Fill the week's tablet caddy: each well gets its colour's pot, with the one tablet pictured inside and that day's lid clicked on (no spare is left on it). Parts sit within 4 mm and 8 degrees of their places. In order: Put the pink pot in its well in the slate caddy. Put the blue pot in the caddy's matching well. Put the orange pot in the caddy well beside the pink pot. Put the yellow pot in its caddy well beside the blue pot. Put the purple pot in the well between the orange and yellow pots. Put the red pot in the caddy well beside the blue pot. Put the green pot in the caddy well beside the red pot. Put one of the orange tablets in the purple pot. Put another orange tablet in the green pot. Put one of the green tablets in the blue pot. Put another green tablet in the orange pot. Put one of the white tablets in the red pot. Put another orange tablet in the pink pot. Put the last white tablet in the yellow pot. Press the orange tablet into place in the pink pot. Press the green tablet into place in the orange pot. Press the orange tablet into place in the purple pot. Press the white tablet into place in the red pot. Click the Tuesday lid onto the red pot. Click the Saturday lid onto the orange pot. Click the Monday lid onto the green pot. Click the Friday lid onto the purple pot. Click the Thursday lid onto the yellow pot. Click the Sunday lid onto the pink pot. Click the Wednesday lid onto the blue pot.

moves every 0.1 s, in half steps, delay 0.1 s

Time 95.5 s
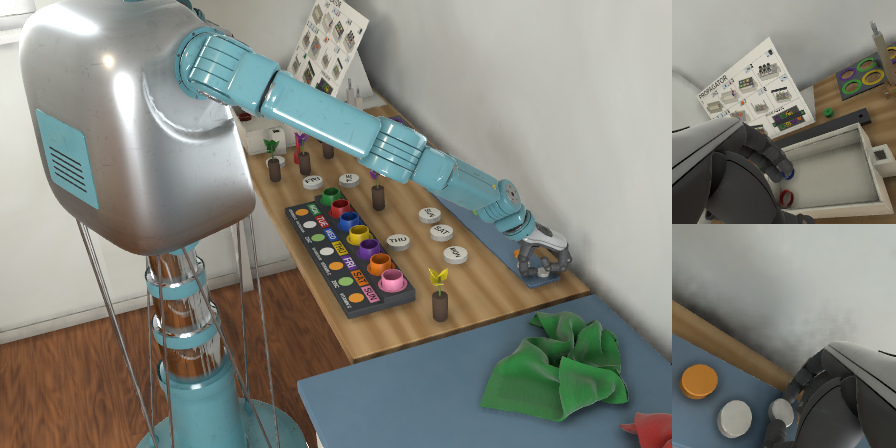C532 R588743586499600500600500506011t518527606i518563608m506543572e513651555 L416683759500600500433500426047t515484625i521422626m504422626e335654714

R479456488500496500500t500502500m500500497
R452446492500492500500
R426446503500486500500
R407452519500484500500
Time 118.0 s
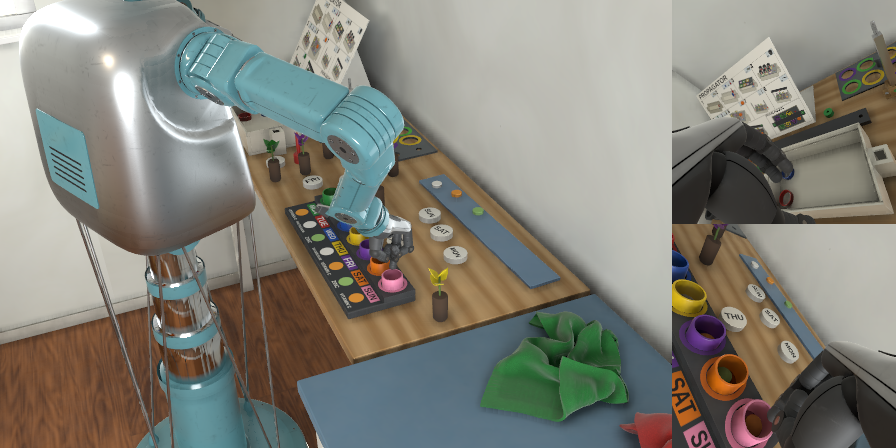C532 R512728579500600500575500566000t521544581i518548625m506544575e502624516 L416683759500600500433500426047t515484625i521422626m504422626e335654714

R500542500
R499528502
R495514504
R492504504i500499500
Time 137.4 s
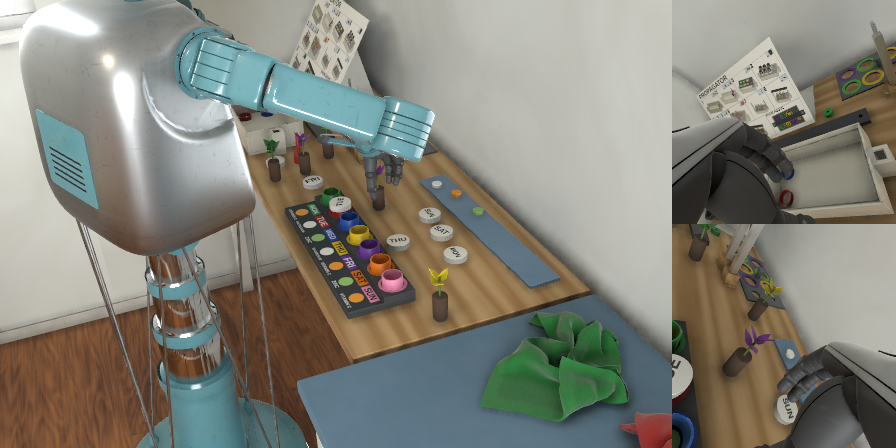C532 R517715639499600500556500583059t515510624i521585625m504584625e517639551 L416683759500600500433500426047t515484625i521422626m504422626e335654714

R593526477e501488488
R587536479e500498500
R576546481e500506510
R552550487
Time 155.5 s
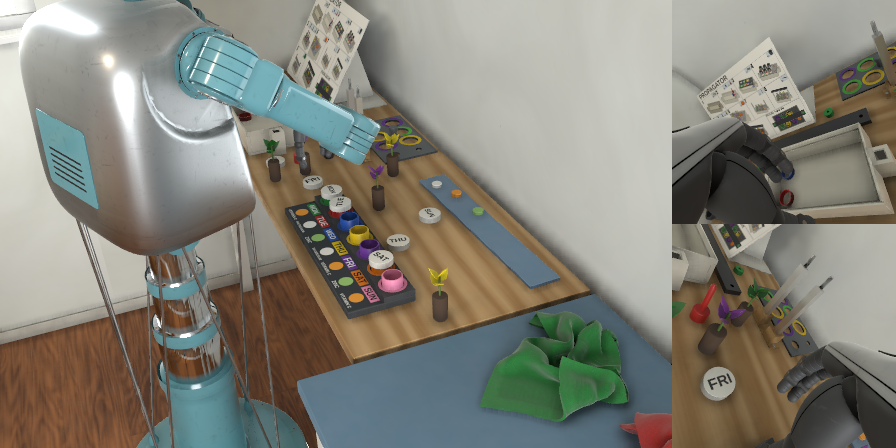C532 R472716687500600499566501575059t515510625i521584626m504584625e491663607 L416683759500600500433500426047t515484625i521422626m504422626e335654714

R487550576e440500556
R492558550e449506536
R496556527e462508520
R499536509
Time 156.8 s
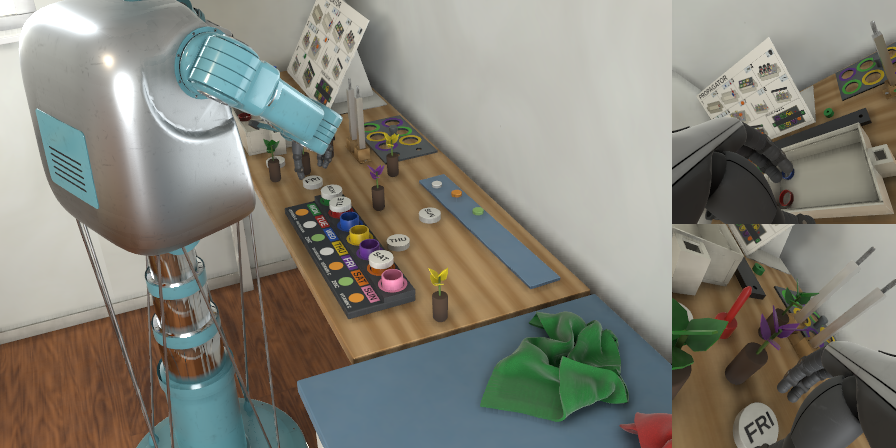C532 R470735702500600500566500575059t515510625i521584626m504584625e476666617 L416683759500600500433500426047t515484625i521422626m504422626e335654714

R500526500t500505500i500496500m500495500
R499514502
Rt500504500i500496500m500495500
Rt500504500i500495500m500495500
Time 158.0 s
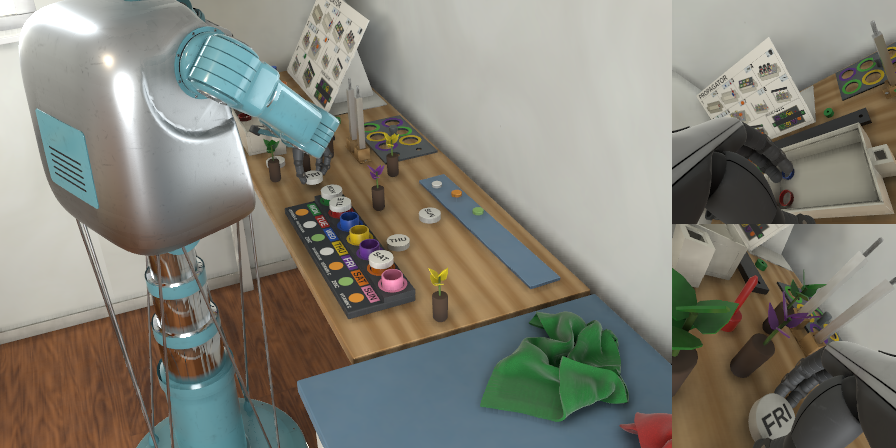C532 R471733700500600500566500575043t515517624i521576625m504576625e482666613 L416683759500600500433500426047t515484625i521422626m504422626e335654714

R527450417500496500500e581496427
R534460404499496502500t501513498i499491499
R537468397499496502500
R536476394497496501500
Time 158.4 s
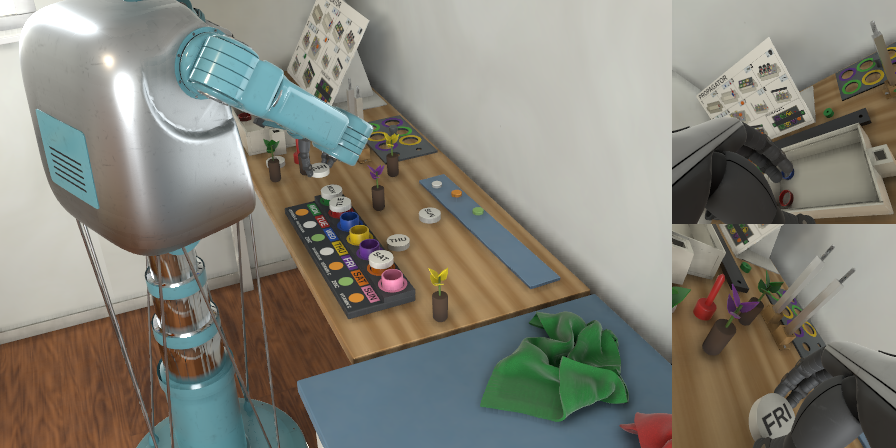C532 R477722682500600501564499577043t515517624i521575625m504575625e498665595 L416683759500600500433500426047t515484625i521422626m504422626e335654714

R536484394498496499500e552484402
R536488394497496501500e547478399
R536492394499496502500e540474394
R536496394499496502500e533468392
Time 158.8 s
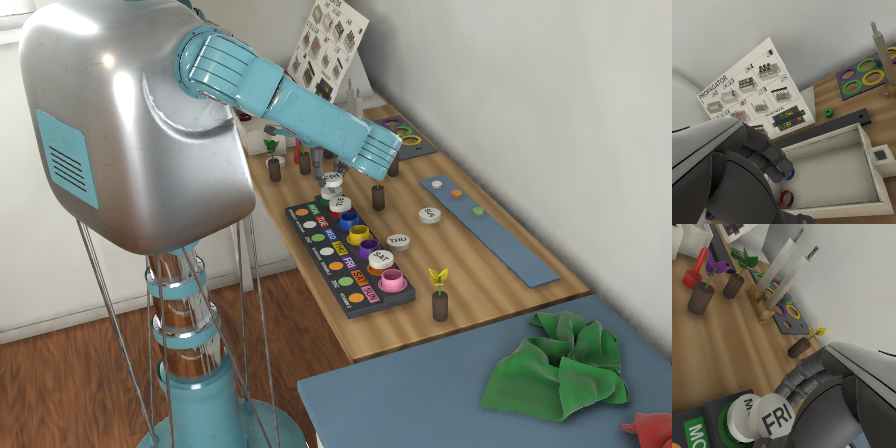C532 R485718660500600500561500579043t515517624i521575625m504575625e508661573 L416683759500600500433500426047t515484625i521422626m504422626e335654714

R537498392498496499500e524462390
R536500394498496499500e515456389
R536506394499496502500e507450391
R538510395499496502500e500444393
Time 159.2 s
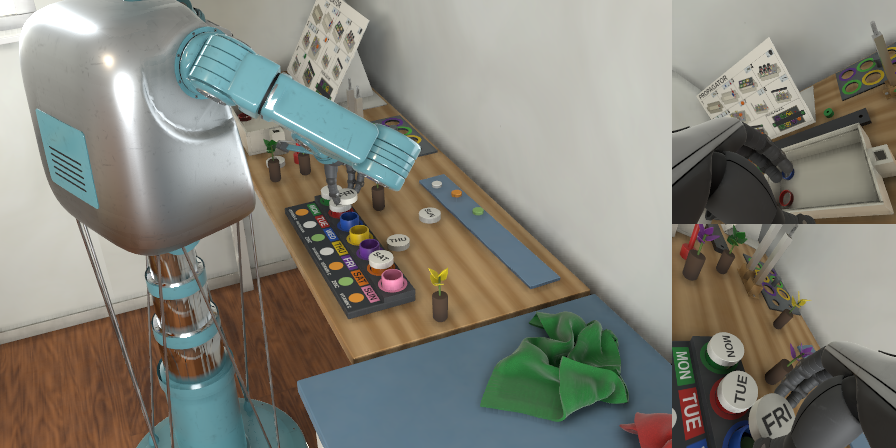C532 R492718637500600500559500581043t515517624i521575625m504575625e511652550 L416683759500600500433500426047t515484625i521422626m504422626e335654714

R537514397500496500500
R534520400500496500500
R528528420
R520532446498498499500
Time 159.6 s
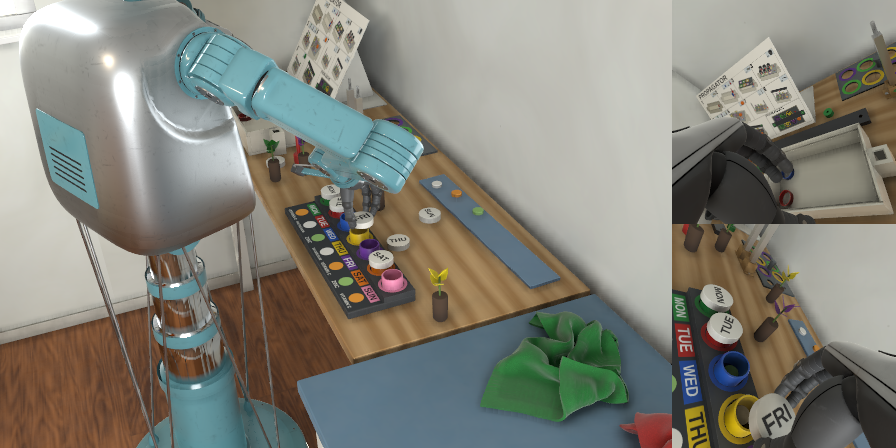C532 R500722615500600500557500582043t515517624i521575625m504575625e508641531 L416683759500600500433500426047t515484625i521422626m504422626e335654714

R511522473
R504508491
hold
hold
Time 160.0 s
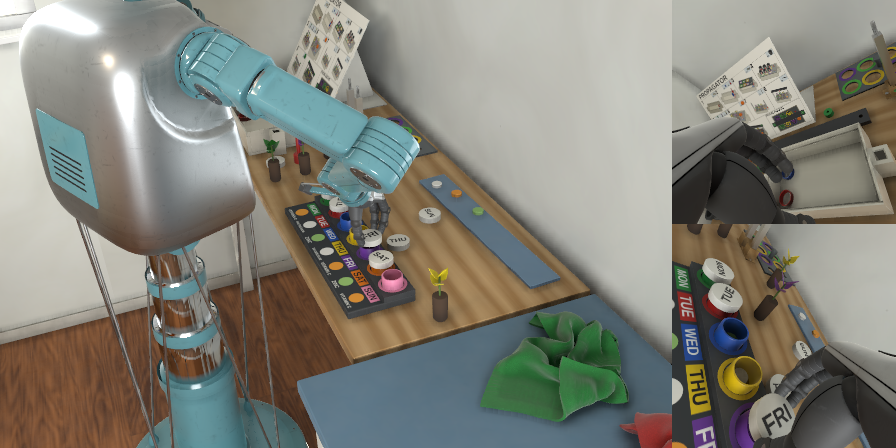C532 R502725610500600500556500583043t515517624i521575625m504575625e508640529 L416683759500600500433500426047t515484625i521422626m504422626e335654714

hold
hold
R499500502
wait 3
R500502500
R499506502
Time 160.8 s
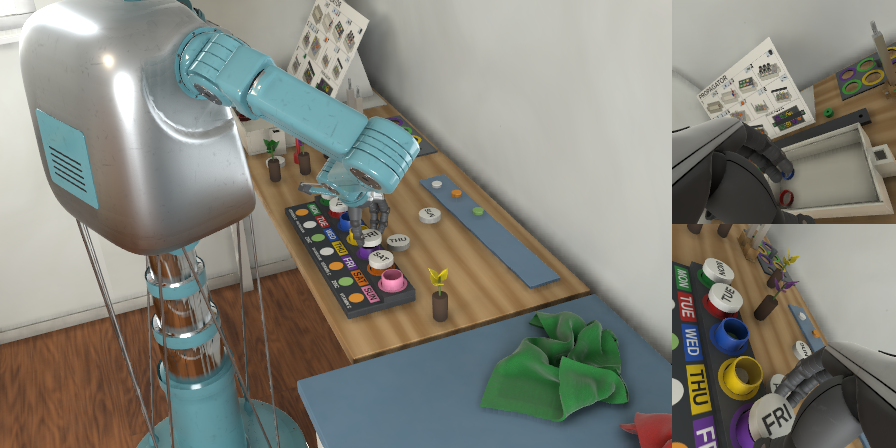C532 R502725610500600500556500583043t515517624i521575625m504575625e508640529 L416683759500600500433500426047t515484625i521422626m504422626e335654714

R499508502
R500510500
R501512498
R500512500
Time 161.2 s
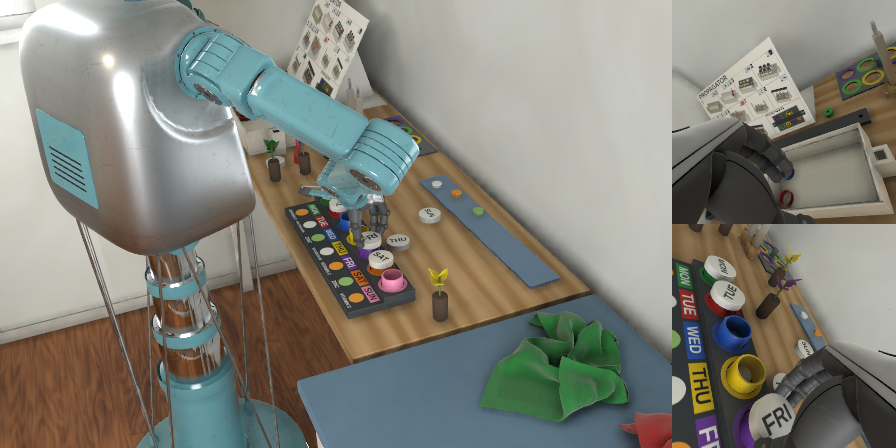C532 R501728610500600500556500583043t515517624i521575625m504575625e507641530 L416683759500600500433500426047t515484625i521422626m504422626e335654714

R500510500
R500506500
hold
hold
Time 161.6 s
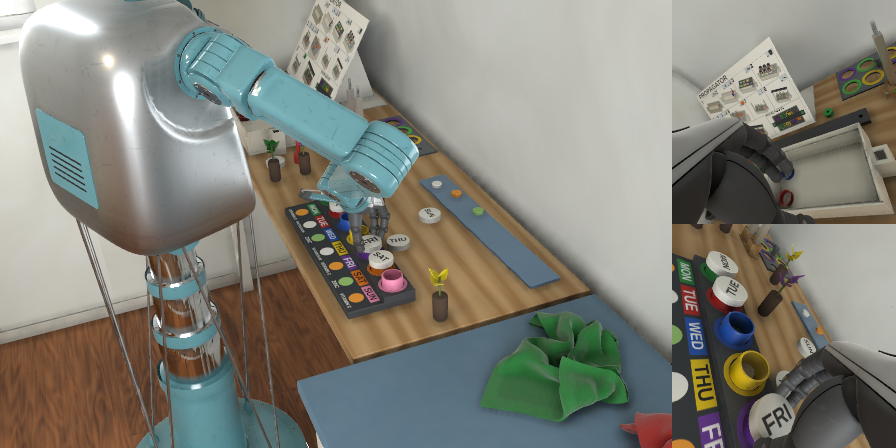C532 R501729610500600500556500583043t515517624i521575625m504575625e507642530 L416683759500600500433500426047t515484625i521422626m504422626e335654714

Rt500511499i500492499
Rt500505500i500497500m500498500
Rt500499500i500501500m500501500
hold
Rt500499500i500502500m500502500
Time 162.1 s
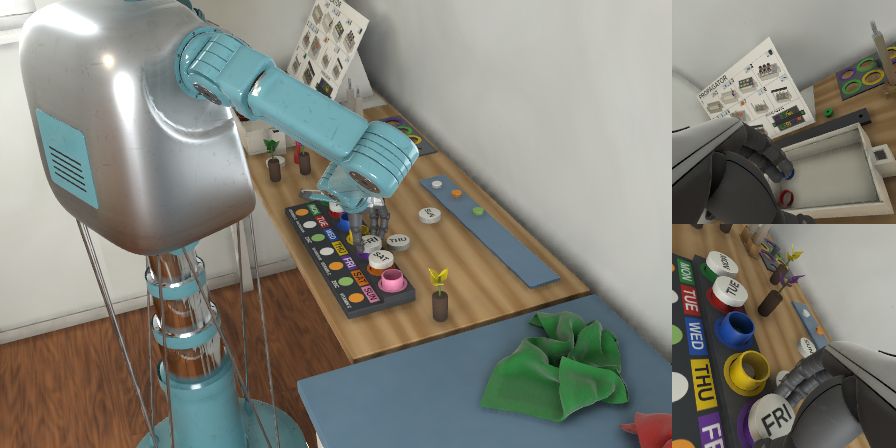C532 R501729610500600500556500583046t515515624i521576626m504576625e507642530 L416683759500600500433500426047t515484625i521422626m504422626e335654714

R500496500t500498500i500502500m500503500
R500488500t500496500i500504500m500504500
R500478500t500497500
R496476492t500499500i500503500m500502500
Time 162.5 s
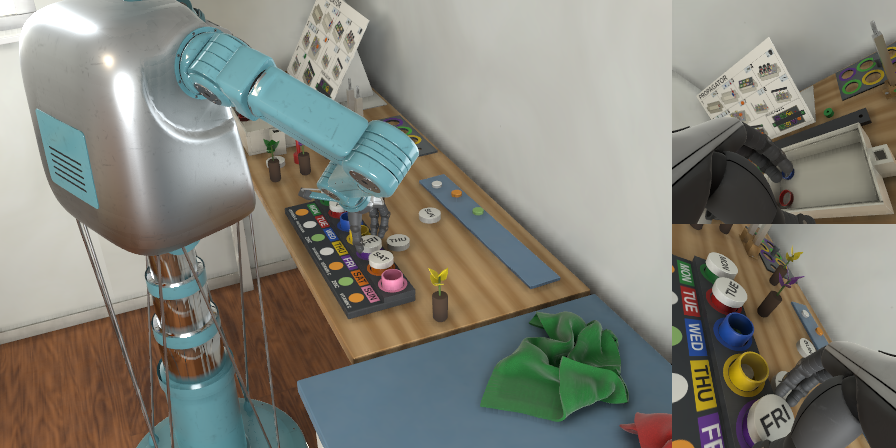C532 R501727610500600500556500583052t515513624i521579626m504580625e507641529 L416683759500600500433500426047t515484625i521422626m504422626e335654714

R491482484m500501500
R479496471
R471510461
R479520471
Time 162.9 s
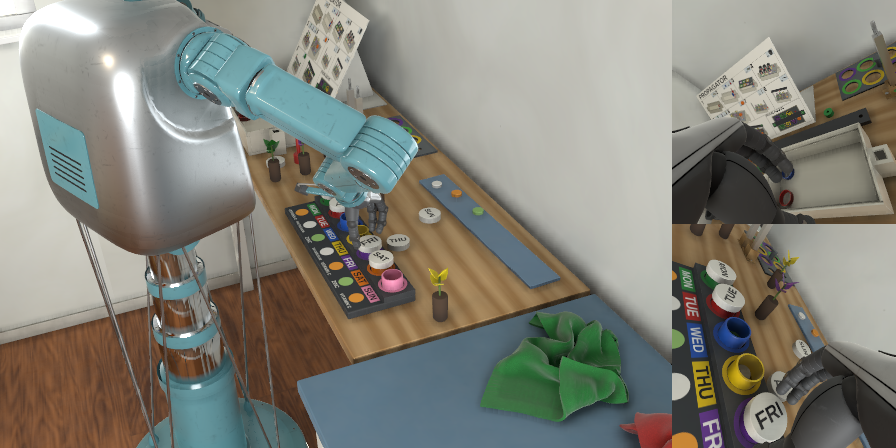C532 R498725605500600500556500583054t515512624i521581626m504581625e506638526 L416683759500600500433500426047t515484625i521422626m504422626e335654714

R493524488
R500524500
R499528497
R499528494m500502501
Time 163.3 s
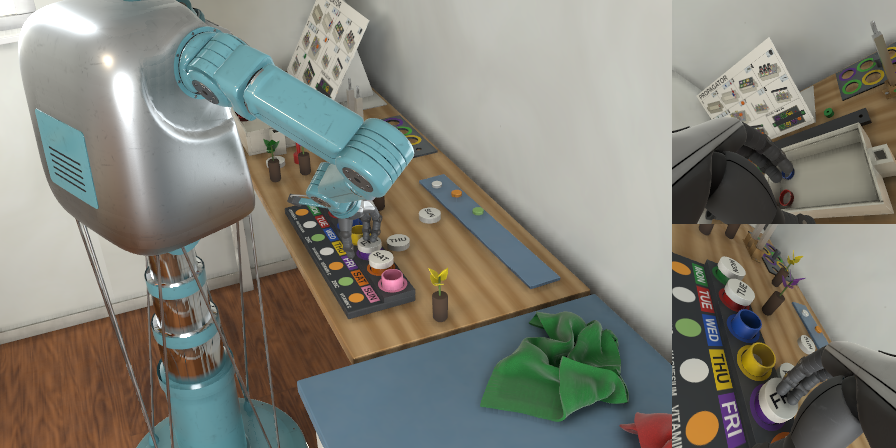C532 R497727604502600502556498583052t515512624i521579625m504580624e505639525 L416683759500600500433500426047t515484625i521422626m504422626e335654714

hold
Ri501504501m501503502
hold
R497524493i501505501m501504502
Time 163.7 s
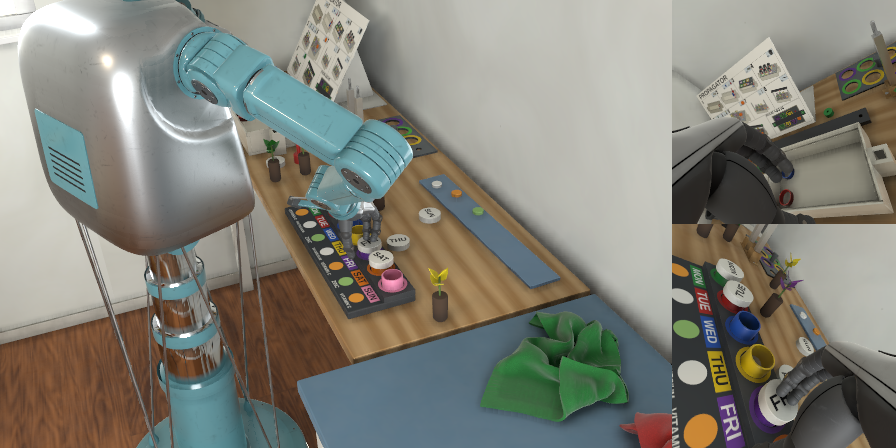C532 R497727604503600504556496583052t515512624i521579625m504579624e505639525 L416683758500600500433500426047t515484625i521422626m504422626e335654714

R497506493i501506501
R499488494m500504502
R502466501495498504500m500502501
R506450509498494503500i500499500m500499500
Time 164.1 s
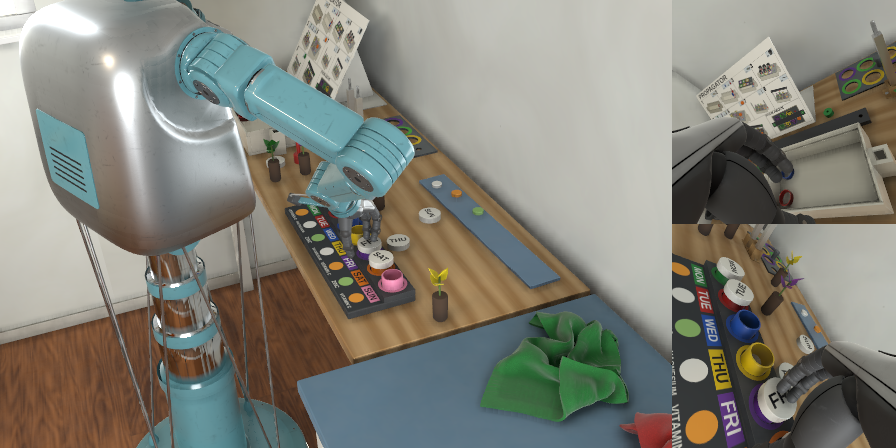C532 R497724603501600501556499583057t515512624i522584626m504584626e505637524 L416683759500600500433500426047t515484625i521422626m504422626e335654714

R524456526499486502500i499497500m500498499
R543468546497480501500t500497500i499500500m500501499
R560486565497474501500e526500537
R566504574500470500500e529510549
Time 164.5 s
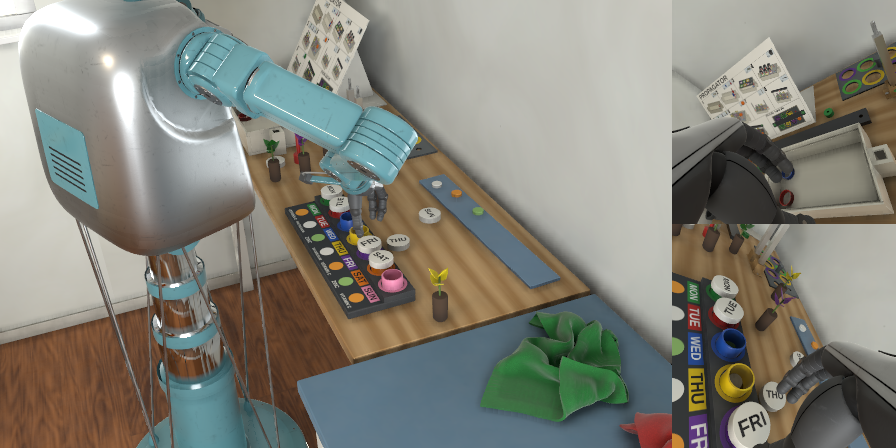C532 R505717612500600499544501590058t515511624i521583626m504584625e508634527 L416683759500600500433500426047t515484625i521422626m504422626e335654714

R563524572503470499500e528520558
R553542560502472501500
R537552542500476500500
R520554524500482500500
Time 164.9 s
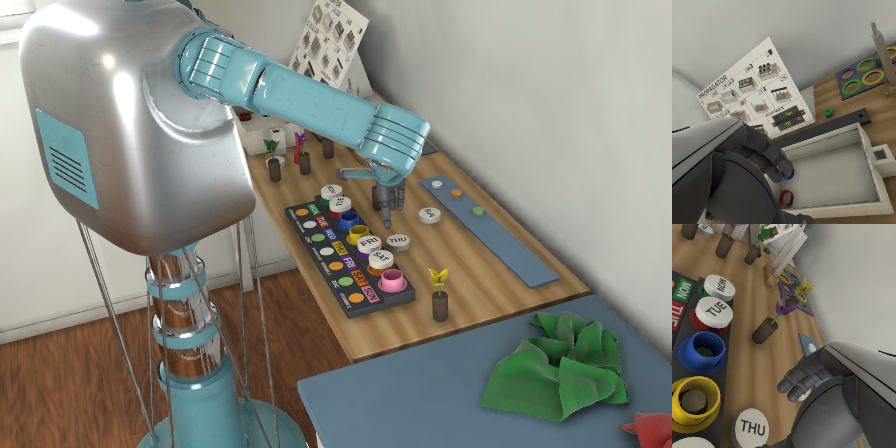C532 R516725625500600500524500597059t515510624i521584626m504584625e514638540 L416683759500600500433500426047t515484625i521422626m504422626e335654714

R507536507
R502512501501498498500
hold
hold
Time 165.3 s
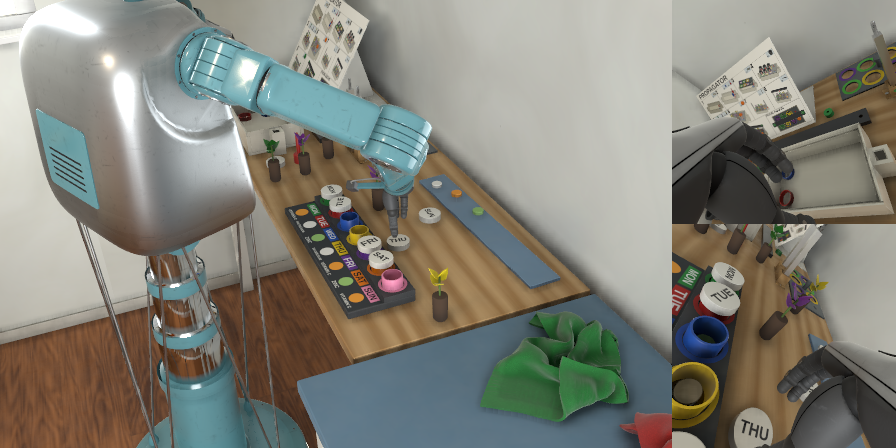C532 R517729626500600500520500598059t515510624i521584626m504584625e514640542 L416683759500600500433500426047t515484625i521422626m504422626e335654714

hold
hold
R499502497
hold
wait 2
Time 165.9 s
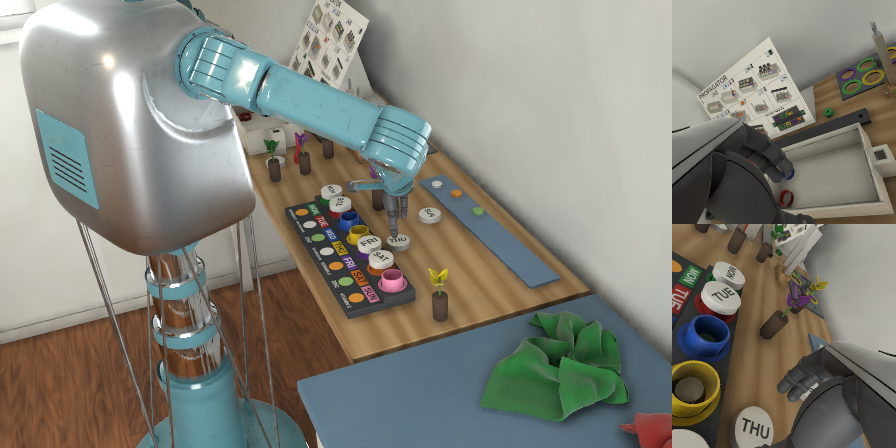C532 R517729626500600500520500598059t515510624i521584626m504584625e514641542 L416683759500600500433500426047t515484625i521422626m504422626e335654714

R500520500
R501542498
R501546498
R500538500t500503500i500498500m500497500
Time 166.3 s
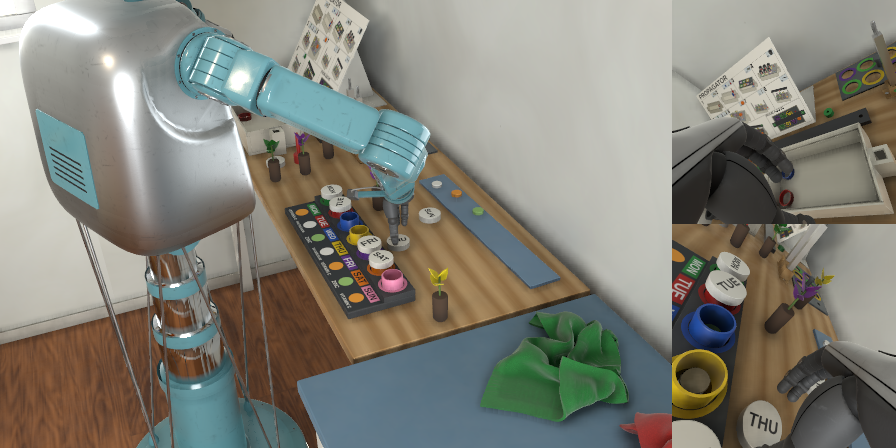C532 R517736625500600500520500598059t515510624i521584626m504584625e513644544 L416683759500600500433500426047t515484625i521422626m504422626e335654714

R500526500t500505500i500496500m500495500
R499514502
R500506500t500505500i500496500m500495500
Rt500504500i500495500m500495500
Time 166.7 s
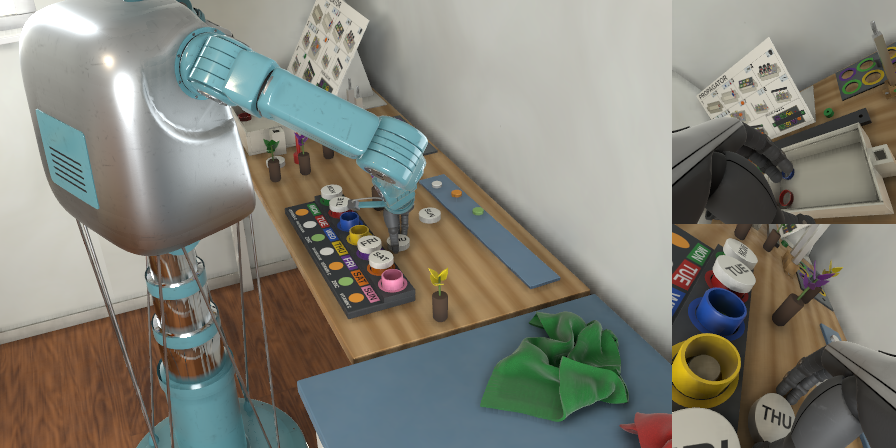C532 R517740626500600500520500598050t515514624i521580626m504579625e513647545 L416683759500600500433500426047t515484625i521422626m504422626e335654714

Rt500504500i500495500m500495500
Rt500499500i500494500m500495500
Rt500501500i500498500m500499500
R500496500t501507499i500496499m500499499
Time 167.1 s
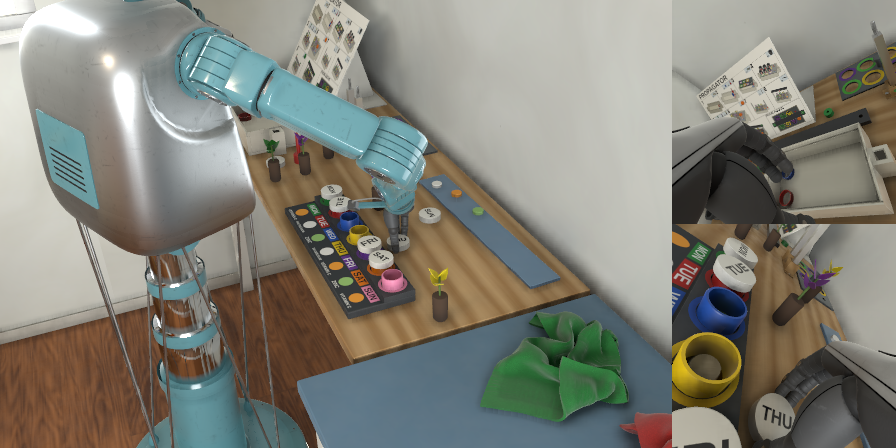C532 R517740626500600500520500598046t515514625i521575626m504575626e513647545 L416683759500600500433500426047t515484625i521422626m504422626e335654714

R498472499500506500500t501514498i500495499m500498499
R493444500500514500500t501515498i500493499m500497499
R474430499499524502500t501515498i500491498m500495499
R453430497499530502500m500494499
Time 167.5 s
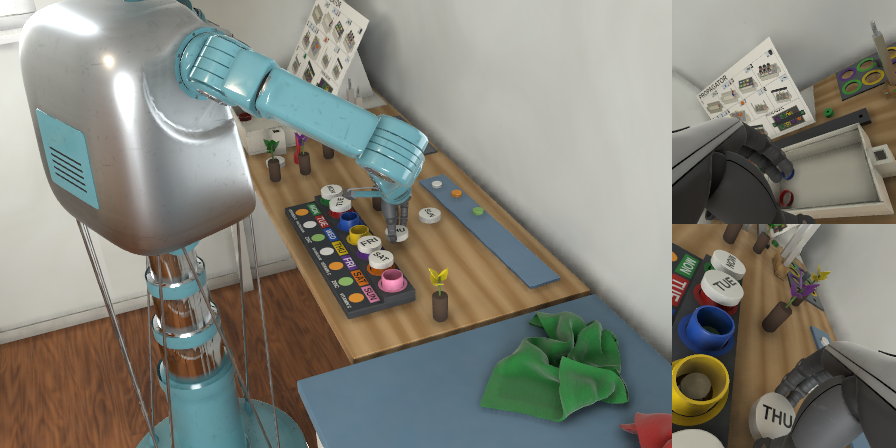C532 R515730625500600500530500595044t515517624i521576626m504576625e512644540 L416683759500600500433500426047t515484625i521422626m504422626e335654714

R433448495500532500500e489504480
R421470495500532500500m500495499e488520497
R430498496500528500500
R451518498500522500500
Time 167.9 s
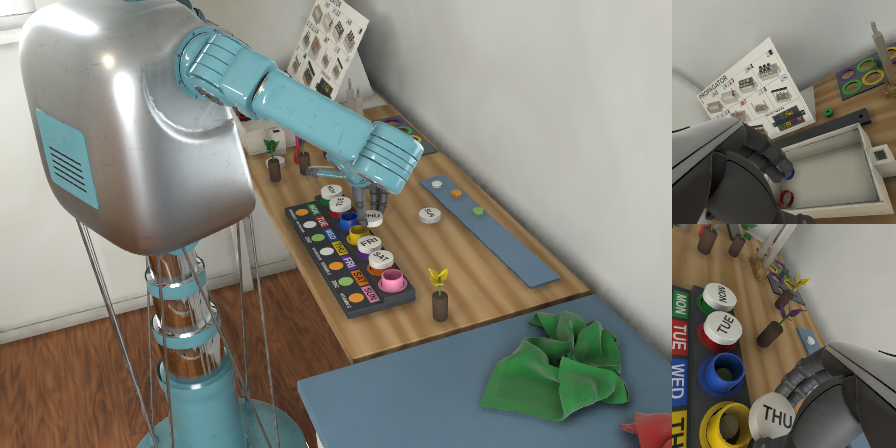C532 R500723624500600500551500586043t515517624i521575625m504575625e509648538 L416683759500600500433500426047t515484625i521422626m504422626e335654714

R474518499500514500500
hold
hold
hold
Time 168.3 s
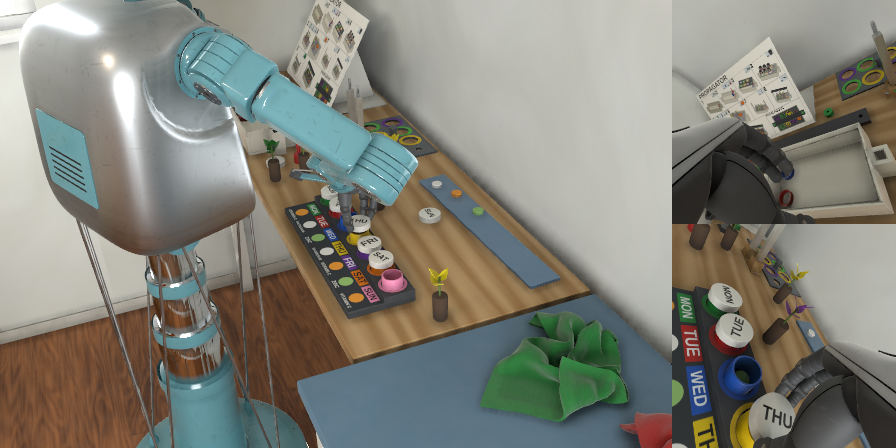C532 R497725624500600500556500583043t515517624i521575625m504575625e508651539 L416683759500600500433500426047t515484625i521422626m504422626e335654714

R500502500
R499506497
R499510497
R498512499
R500512500
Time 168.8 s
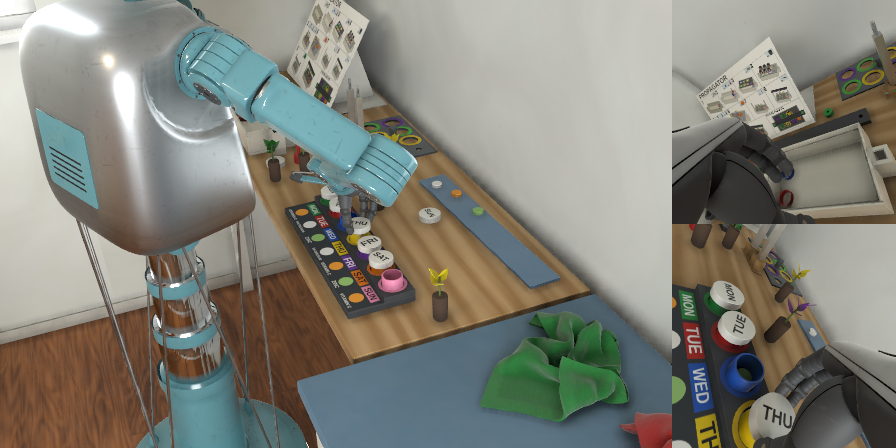C532 R496727624500600500556500583043t515517624i521575625m504575625e507652539 L416683759500600500433500426047t515484625i521422626m504422626e335654714

R500510500
R500510500
R500508500
hold
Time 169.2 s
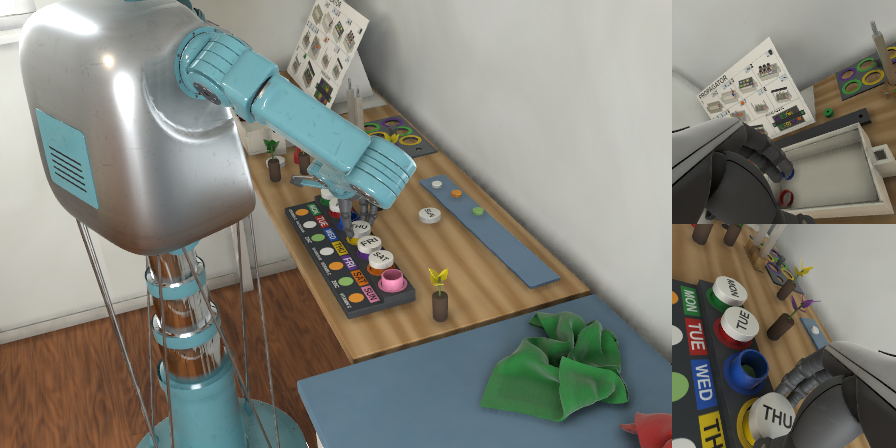C532 R497729624500600500556500583043t515517624i521575625m504575625e507653540 L416683759500600500433500426047t515484625i521422626m504422626e335654714

hold
Rt501512498i499493499m500496499
R500498500t500505500i500497500m500498500
Rt500499500i500501500m500501500
Rt500499500m500501500
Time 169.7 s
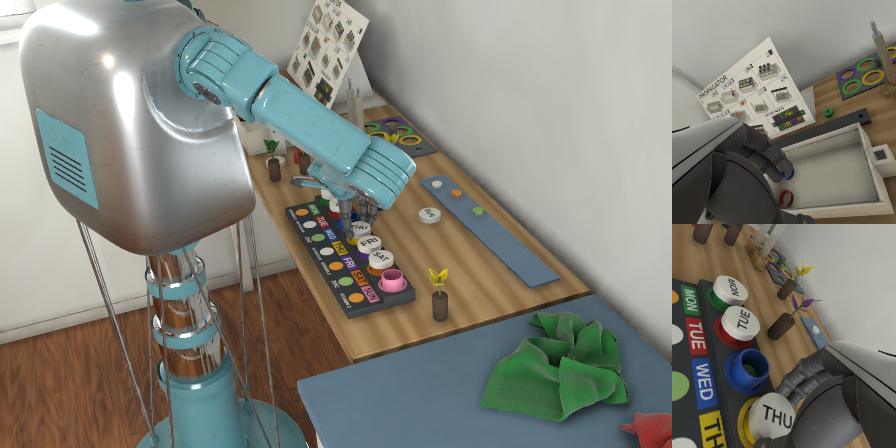C532 R497729624500600500556500583045t515516624i521576625m504576626e507653540 L416683759500600500433500426047t515484625i521422626m504422626e335654714

Rt500499500i500502500m500502500
R500498500t500498500i500502500m500502500
R500488500t500496500i500504500m500504500
R498478499t500497500i500503500
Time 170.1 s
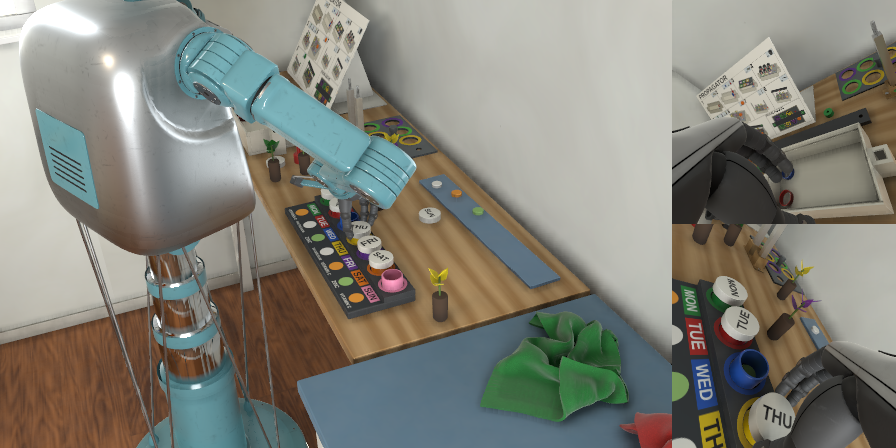C532 R497728624500600500556500583050t515513624i521579625m504579626e507652539 L416683759500600500433500426047t515484625i521422626m504422626e335654714

R496476492
R491482484
R480496472t500501500
R473510462
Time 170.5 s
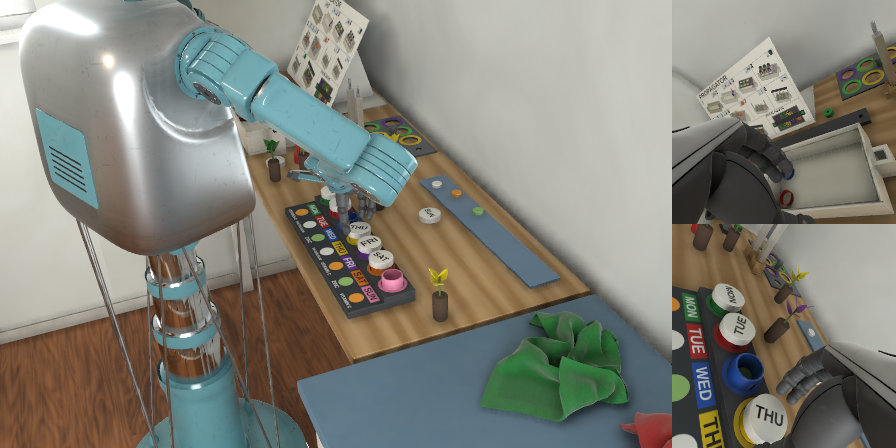C532 R494724621500600500556500583054t515512624i521581625m504581625e507650536 L416683759500600500433500426047t515484625i521422626m504422626e335654714

R480520472
R492524490
R498524499
R498530496
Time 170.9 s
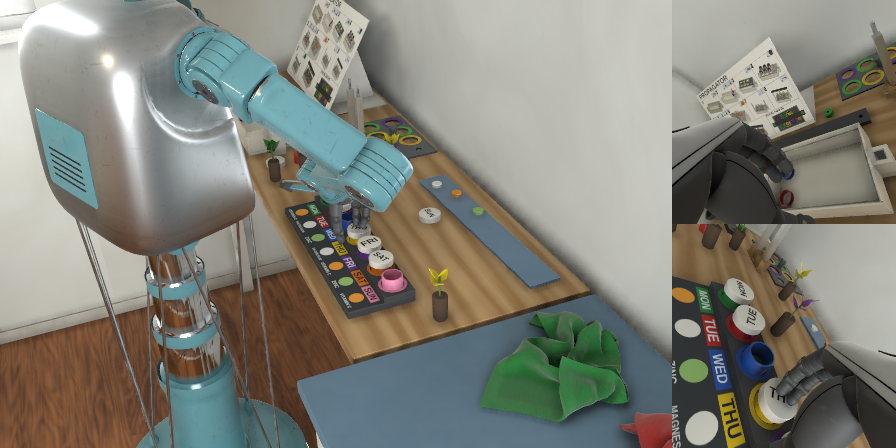C532 R492727618501600502556498583052t515513624i521580625m504580624e505651534 L416683759500600500433500426047t515484625i521422626m504422626e335654714

Ri500502500m500502501
Ri500504501
Rm501504502
Ri500504501
R499524494i501505501m501505502
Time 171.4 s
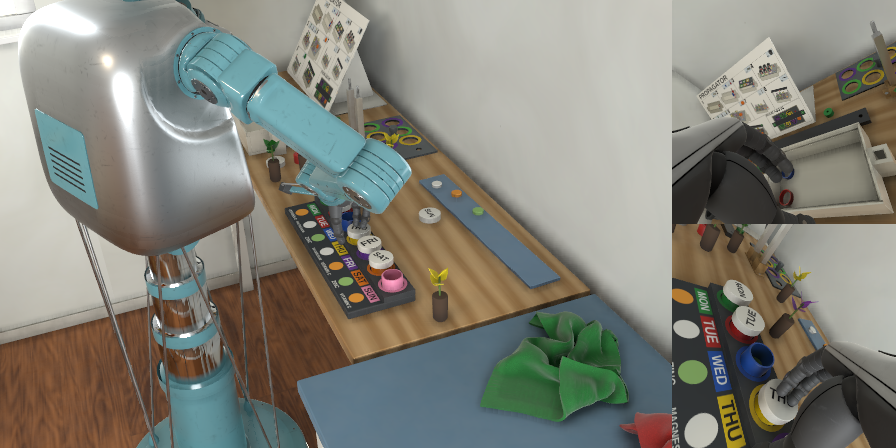C532 R492727618502600504556496583051t515513624i521579625m504579624e505651534 L416683758500600500433500426047t515484625i521422626m504422626e335654714

R499508494
R498488496i501506502e511486505
R502466501493498503500i500504501m501504502
R510450510497496501500i500499500m500500501
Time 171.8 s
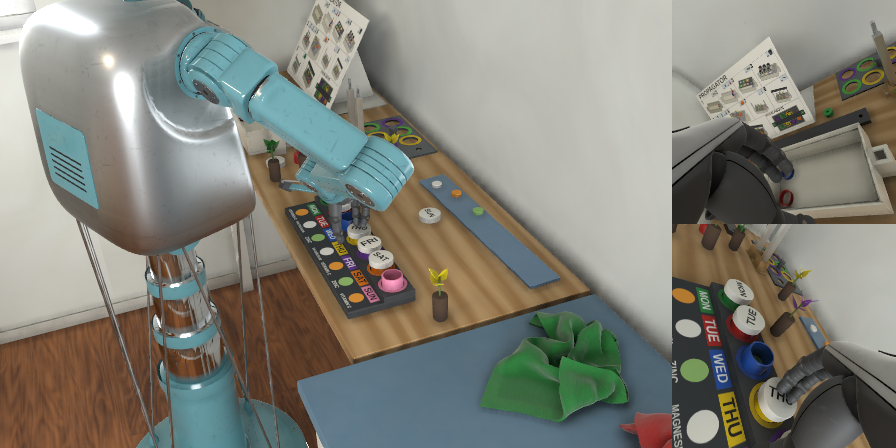C532 R492724617500600501556499583057t515513624i522585626m505584626e506649534 L416683759500600500433500426047t515484625i521422626m504422626e335654714

R532452524499490502500i499497499m500498499
R555460540499486502500t500497500i500500499m499500499
R574472555499484502500
R583484564500482500500i500502500
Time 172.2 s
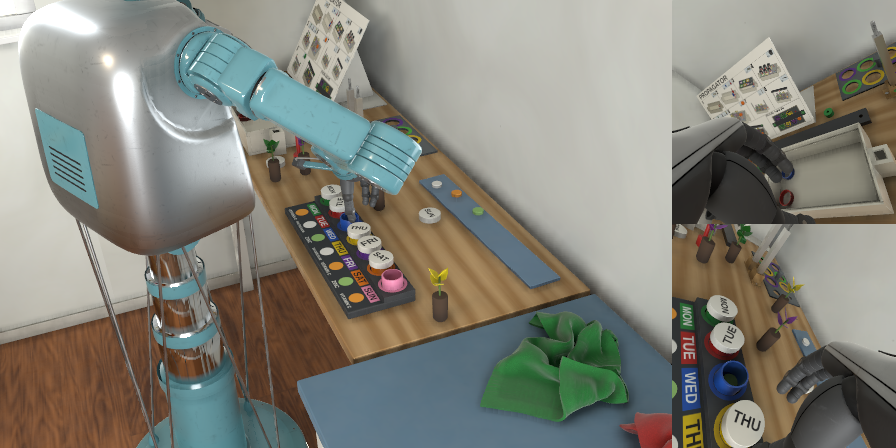C532 R502715625500600500548500588058t515511624i521584625m504584626e510643537 L416683759500600500433500426047t515484625i521422626m504422626e335654714

R586494569500480500500
R588504567500480500500e525494556
R586514566500482500500e524494565
R584522565500482500500
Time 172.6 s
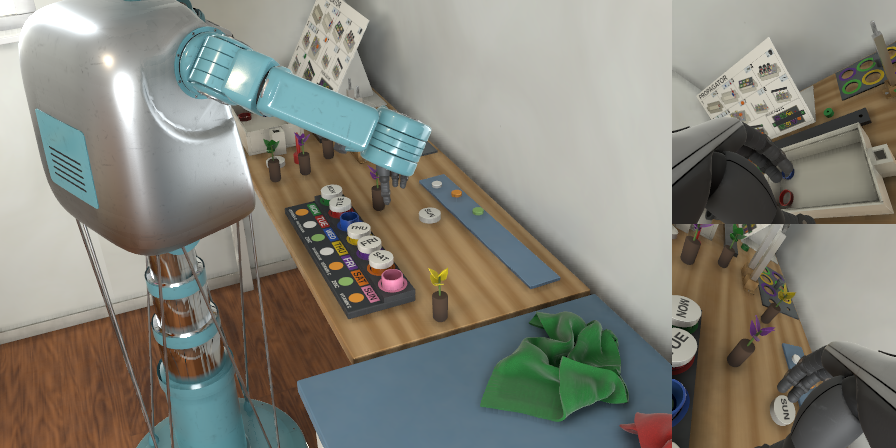C532 R521716639499600500535501594059t515510624i521584625m504584626e516642549 L416683759500600500433500426047t515484625i521422626m504422626e335654714

R579534561501482498500
R570546553501482498500
R550554537501486498500
R531552521501490498500
